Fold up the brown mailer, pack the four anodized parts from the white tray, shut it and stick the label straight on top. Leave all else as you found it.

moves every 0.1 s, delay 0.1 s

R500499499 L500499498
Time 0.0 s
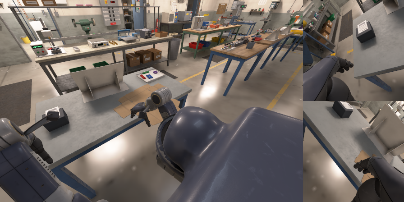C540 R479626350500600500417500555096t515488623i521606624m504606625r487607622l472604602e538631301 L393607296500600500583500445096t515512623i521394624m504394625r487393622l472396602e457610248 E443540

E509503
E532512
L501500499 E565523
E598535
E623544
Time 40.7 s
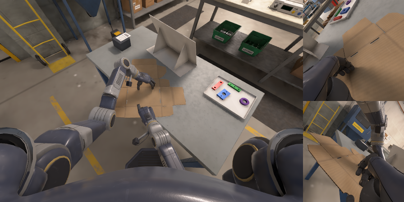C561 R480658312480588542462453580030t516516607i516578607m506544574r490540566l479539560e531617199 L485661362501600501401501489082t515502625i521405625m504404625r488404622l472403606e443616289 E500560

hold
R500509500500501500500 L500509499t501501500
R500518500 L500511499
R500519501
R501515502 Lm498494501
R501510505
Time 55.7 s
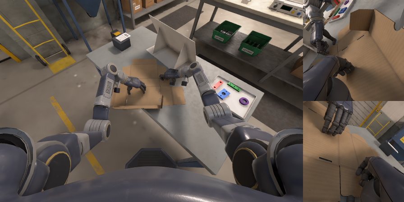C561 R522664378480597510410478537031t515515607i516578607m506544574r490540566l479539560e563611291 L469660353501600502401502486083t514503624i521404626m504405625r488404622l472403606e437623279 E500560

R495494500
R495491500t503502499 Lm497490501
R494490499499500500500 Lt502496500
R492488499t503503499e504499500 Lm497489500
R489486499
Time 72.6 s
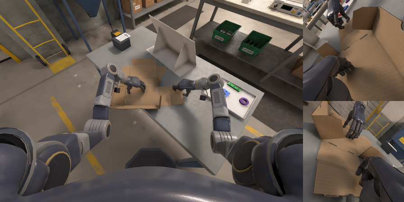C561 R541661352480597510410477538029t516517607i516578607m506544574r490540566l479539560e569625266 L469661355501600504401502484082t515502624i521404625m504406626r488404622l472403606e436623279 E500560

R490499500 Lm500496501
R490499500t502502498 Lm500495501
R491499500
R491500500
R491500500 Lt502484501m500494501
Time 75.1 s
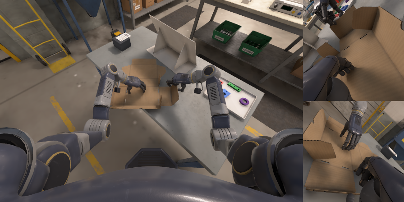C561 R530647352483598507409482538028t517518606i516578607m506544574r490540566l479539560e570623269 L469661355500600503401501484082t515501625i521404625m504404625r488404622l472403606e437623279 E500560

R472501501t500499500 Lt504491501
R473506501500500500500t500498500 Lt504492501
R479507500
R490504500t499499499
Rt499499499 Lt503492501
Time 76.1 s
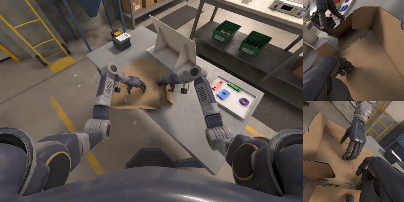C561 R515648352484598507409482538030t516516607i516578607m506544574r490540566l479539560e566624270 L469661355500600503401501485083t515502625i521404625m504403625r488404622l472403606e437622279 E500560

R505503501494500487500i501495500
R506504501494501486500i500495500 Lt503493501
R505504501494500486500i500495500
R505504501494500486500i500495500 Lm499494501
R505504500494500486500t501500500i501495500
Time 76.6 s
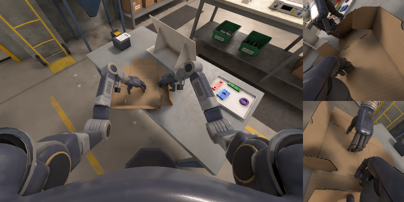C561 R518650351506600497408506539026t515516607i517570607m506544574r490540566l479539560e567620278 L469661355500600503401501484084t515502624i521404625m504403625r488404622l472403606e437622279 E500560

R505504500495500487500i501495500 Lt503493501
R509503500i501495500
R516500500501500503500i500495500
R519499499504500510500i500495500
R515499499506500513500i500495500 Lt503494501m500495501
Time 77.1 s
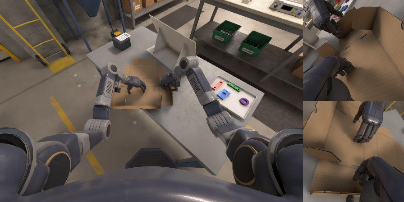C561 R524651351520598491410522538022t516516607i518562608m506544574r490540566l479539560e568617282 L470661355501600503401501485084t515502624i521404625m504403625r488404622l472403606e437622279 E500560

R511501500506500514500i500495500
R510501500506500514500i501495500
R511503499506500514500i501495500
R512504499506500514500i501495500
R511505499504500511500t500503499i500499499
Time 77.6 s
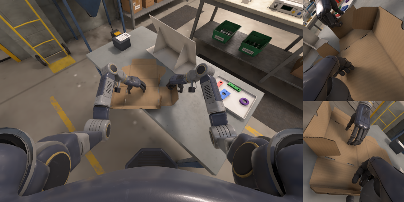C561 R530651351494600503408493539018t516516607i519554608m506544574r490540566l479539560e569623270 L470661355501600503401501485084t515502624i521404625m504404625r488404622l472403606e437622279 E500560

R507505499t500507498i500496497m500500498r500500498l500500498
R503504499500500501500t501512498i501493495m500500497r500500497l501500497
R503503500t501512498i502491495m500500497r500500497
R503502500i501494497m500500497r500500497l501501497
R503501499t501510497i501492497m500500497r500500497
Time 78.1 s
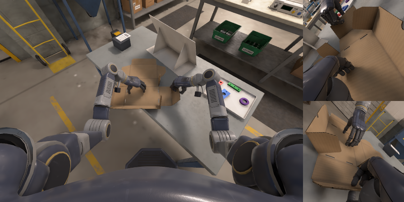C561 R533653350484598507409483538003t517527605i520546603m507544571r490540563l479539557e569625266 L470661355501600504401501485084t515503624i521404625m504404625r488404622l472403606e437622279 E500560

R503501499t502509497i502491496m500500497r500500497l500500498 Lm499495501
R503501499t502509496m500500497r500500497l500500498 Lt502493501
R502501499i502490493m500500497l500500498
Rt502508493m500500497r500501497l500501498
R499499500t502507493m500500497l500501498
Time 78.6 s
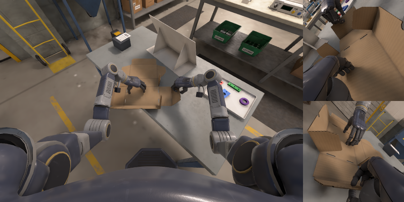C561 R535654350484598507409482538000t516532608i520548607m507544566r490540559l479540553e569625266 L470661355501600504401501485084t515502624i521404625m504404625r488404622l472403606e437623279 E500560

R497495500499500499500e504498501
R495491500499500496500m500501498r499501499l500501499
R494489500497500492500
R493489500496501490500 Lm500496501
R492490500496501490500
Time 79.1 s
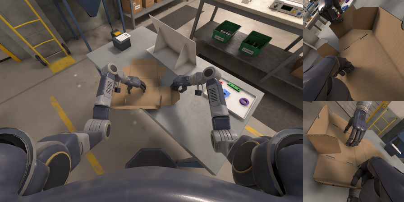C561 R533650350489599504408489538000t516533608i520549607m507545562r490542556l478542551e571623268 L470661355501600503401501485084t515503624i521404625m504404625r488404622l472403606e437623279 E500560

R491490500496500490500
R490488500495500489500
R489488500495500488500
R489488500495500488500
R484487500495500488500
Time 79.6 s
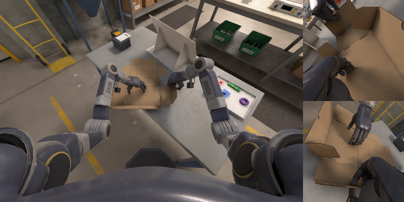C561 R529645349509600496408510539000t516533608i520549607m507545562r490542556l478542551e571619277 L470661355501600503401501485084t515503624i521404625m504404625r488404622l472403606e437623278 E500560

R477484500495501489500
R471484500496501491500
R469487500
R469491500i503487490r500501499
R470495500
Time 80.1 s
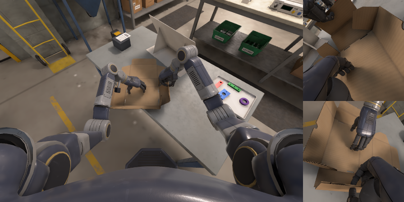C561 R518637349526596490412528537000t516533608i520547607m507545562r490542557l478542551e567611289 L470661355501600503401501485084t515503624i521404625m504404625r488404622l472403606e437623278 E500560

R472498500
R474501501
R477503501
R481504501
R493504501
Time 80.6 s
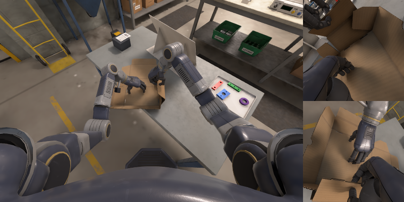C561 R504635349527596490411529537000t515532609i520548608m507545562r490544557l478542551e560609295 L470661355501600504401501485084t515503624i521404625m504404625r488404622l472403606e437623279 E500560

R510502501
R524502501e516505492
R532504501 Lt503493501
R534505501
R533507501
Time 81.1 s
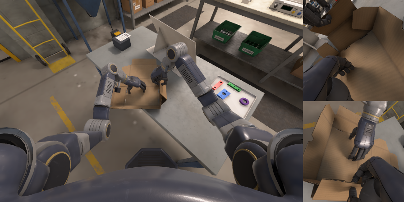C561 R510635349526596490412528537000t515533608i520548608m507545562r490543555l478542551e564610293 L470661355501600504401501485084t515503624i521404625m504404625r488404622l472403606e437622279 E500560

R529508501
R524508501500500501500
R516506500 Lm500497501
R507502500500500501500
R502500501
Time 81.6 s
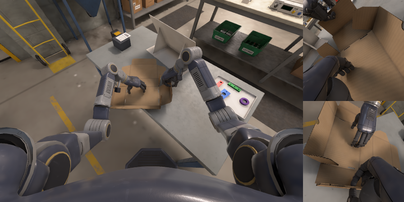C561 R524639349524597490411526537000t516533608i520548607m507545562r490543556l478542551e570613286 L470661355501600503401501485084t515503624i521404625m504404625r488404622l472403606e437622279 E500560

Lt503492501
Rt503505494i503488490
Rt502503498i502494495
Rt500501500i500499500 Lm499497501
Rt500499500i500501501
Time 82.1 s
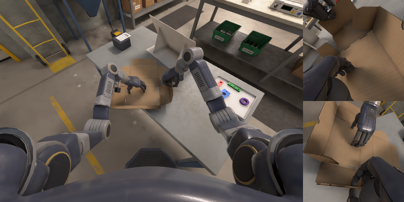C561 R524639349523597490411525537000t516532608i520548606m507545562r490543556l478542551e570613286 L470661355501600503401501485084t515503624i521404625m504403625r488404622l472403606e437622279 E500560

Rt500497499i500502501
Rt500495500i499503500
R499501500t500493499i498512500m500499503r500499502l500499501
Rt500488499i497520500m500499506r500496503l501497503 Lt503491502
Rt499485505i497524501m500499505r500498506l500499504
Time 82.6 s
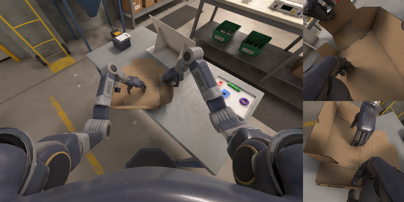C561 R524639349524597490411526538008t515527608i519554607m507544563r490543556l478542551e570613286 L470661355501600503401501485084t515503624i521404625m504404625r488404622l472403606e437622279 E500560

Rt498487507i497519503m500500506r500499504l500499503 Lt503490502
Rt498493504m499500506r500500503l500501504 Lm500497501
Rt501500497r500500502
Rm500500503r500500502 Lt503491501
R501501501502500503500r500500502l500500501
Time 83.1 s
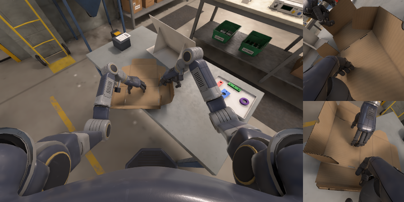C561 R524639349524597490411526537035t514512612i515580611m506544573r490540562l478540557e570613286 L470661355500600503401501485084t515502625i521404625m504404625r488404622l472403606e437622279 E500560

R504503501504500509500r500500502
R506502501504500510500r500500502
R505499501502500506500r500500502l501499501 Lt503492501m499498502
R503492501
R502486500
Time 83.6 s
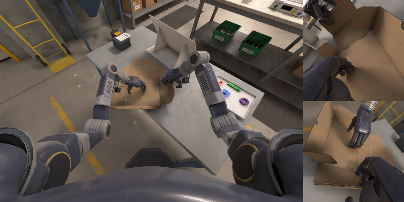C561 R526640350513599494409514538034t515513610i515580611m506543574r490540565l478540558e571616281 L470661355501600503401501485084t515503625i521404625m504404625r488404622l472403606e437622279 E500560

R505478500l500500501
R510471501 Lt502492501
R511475501
R505487501
Lm500497501
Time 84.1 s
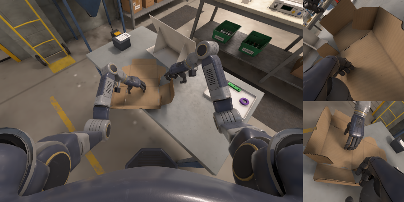C561 R530628350512599495409514538034t515513610i515580611m506543574r490540566l478539560e573612285 L470661355501600504401502485084t515503624i521404625m504404626r488404622l472403606e437622279 E500560

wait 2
R500501500
hold
Rt500499503i500503504m500500504r500500501
Rt502492510i501511512m499503521r500498511l501498505
Rt500484513i503519513m498524542r498512541l501501526
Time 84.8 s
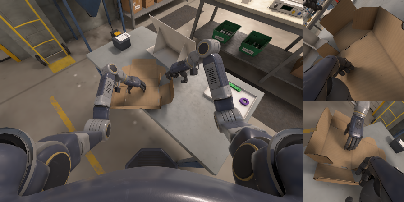C561 R530627350512599494409514538035t515513610i515581612m506543575r490540566l478539560e573612285 L470661355501600504401502485084t515503624i521404625m504404626r488404622l472403606e437623279 E500560

Rt500479509i504517508m498555543r497544553l497524545 Lm500497500
Rt501484503i505512501m499551525r497561539l492555538
Rt500491500m500536506r500547512l493561513
Rt499497500m500516500r501522499l496535497
Rr500512498l500513495
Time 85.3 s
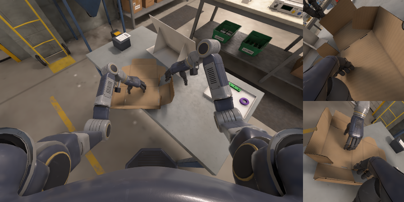C561 R530627350512599494409514538096t517489623i520603625m504599625r487595624l472589609e573612285 L470661355500600503401501485084t515503624i521404625m504404625r488404622l472403606e437622279 E500560

Rl500505497
R496499500t500504501i500498500m500495500r500497499l501496502 L500515495m499497502
R481492500501497501500t500509501i500491500m500488500r500489500l500496502 L500509495
R465488499501493503500m500488500r500490500l500495502e492492513 L498500494498499498500
R456500498501492503500t500506500i500500499m500495500 L491487489499494497500
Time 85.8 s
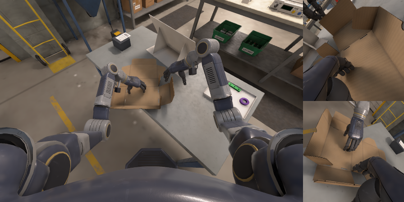C561 R527626349512599495408513537091t515493624i521598627m504600625r488599622l472597606e572611286 L469660354501600503401501485084t514502624i521404625m503403625r488404622l472403606e437623278 E500560

R454517497501492503500i500502499 L483474482501489496500t503495500m501500500
R455528494501492504500t500507501i500497500m500498500 L476468477502486495500t500504499m501503499
R458533495501493504500t499502500i500497500m500499500 L473469475502486495500t498507499
R461537497501493503500t500507500i500498500m500498500 L472471474501487495500
R463539498502493503500t500498500i501500500m500499500 L471472475501488495500
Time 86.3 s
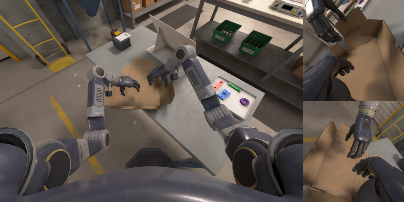C561 R503635348506600497403507523077t515502625i521593625m504593625r487594622l473591608e564613288 L460648345507600506406509466080t516499625i521404625m504404626r488404622l472403606e436628266 E500560

R467538498502494504500m500501500 L470473475501488496500
R472536498501494504500i500501500m500501500 L470474475501487496500
R480529498501495503500t500499500 L472478476501488496500
R488522498501496502500 L475482479501490496500
R495517498 L480487484500492497500
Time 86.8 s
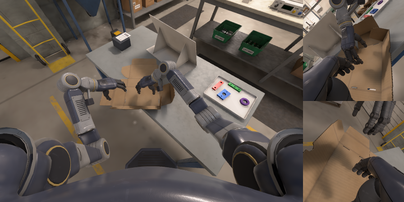C561 R486654347501600499401501511079t515500625i521593625m504594625r487594622l473591608e556616286 L445634332514598511418518446083t515502624i521404625m504404625r488404622l472403606e437631256 E500560

R499514499 L486492488500493498500
R501513500 L492496494
R501512499
R501512499 L500500499500500500500
R502514499
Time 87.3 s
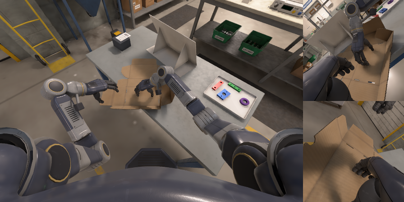C561 R484661348499600500400499510079t515499625i521593625m504592625r487594622l473591608e554617286 L438630327516598513424521438083t515502624i521404625m504404625r488404622l472403606e437631254 E500560

R503515499t500502500
Rm499502501
hold
Rt499503500m499503502
hold
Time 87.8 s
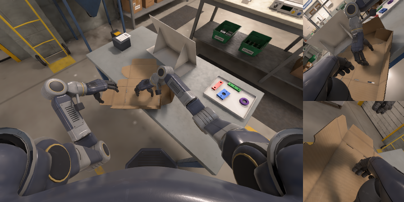C561 R484661349499600501400499509079t516498624i521593625m505592624r487594622l473591608e554616287 L438630327516598513425521438083t515502624i521404625m504404625r488404622l472403606e437631255 E500560

Rt499504500
Rm498503502 L500500502
Rt499505501m498504502
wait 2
R502515498 Lt500501500m500501500
Rt498506501m497504502 Lt500503500i498497501m500514498r500507500l500502501
Rm497505502 Lt500506500i496494500m501539482r500534491l502520504
Lt500508499i495493499m501545463r502552469l506548493
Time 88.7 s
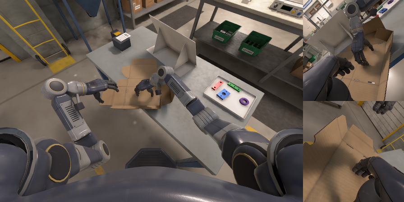C561 R484661349499600501400499509079t515499624i521594625m504592625r487594622l473591608e554617287 L438630328516598513425521438083t515503624i520402625m504408625r488406622l472403606e437631255 E500560

Rt499507501 Lt500507498i496495498m502533459r503542452l507554466
Rm498506502 Lt500504499m501513473r502519458l503532453
Ll501508466
Lm500501494r500500493l500499487
R502515499t499507500m498506502 Lm500500495r500500498l501500498
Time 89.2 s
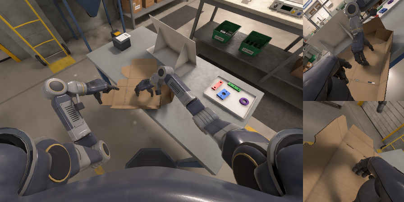C561 R484661349499600501400499509079t515499624i521594625m504592625r487594622l473591608e554617287 L438630328516598514425521438072t515513623i515395624m506456579r490460569l478462565e437631255 E500560

Lr500500498l501500498
Rm498507502
Rt499508501
Ll500499499
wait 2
Ll500500499
Rt499508501 L500503500500499500500t500494502i500513502
